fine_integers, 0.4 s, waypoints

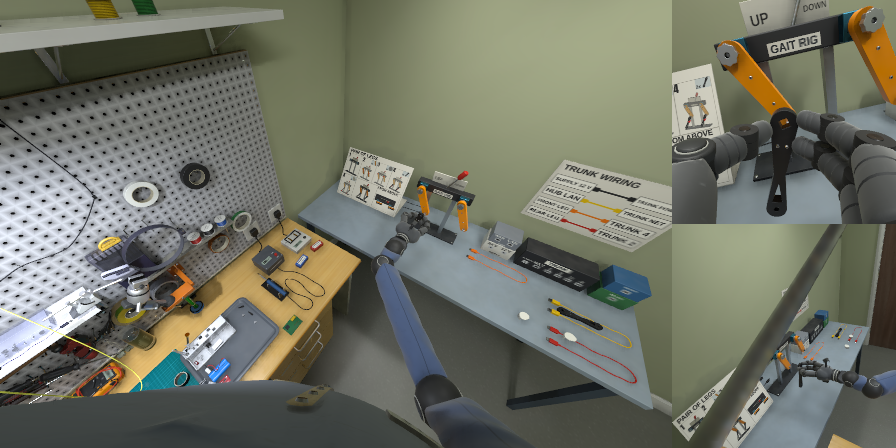R 977 -109 191, 94 -33 -13, -35 -90 -27, 22, tips 0 -24 176, 15 22 178, -15 20 177. Base. Camera 132 23 959, 65 22 -73, 32 -95 0
97682,-10904,19053,22200,-7015,20493,2215,0,-2371,17573,1517,2215,17753,-1517,1974,17745,0,0,0

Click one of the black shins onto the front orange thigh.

101366,-11819,13066,21613,-8864,22939,766,0,604,16224,1517,-172,16854,-1517,-213,16864,0,-4,0
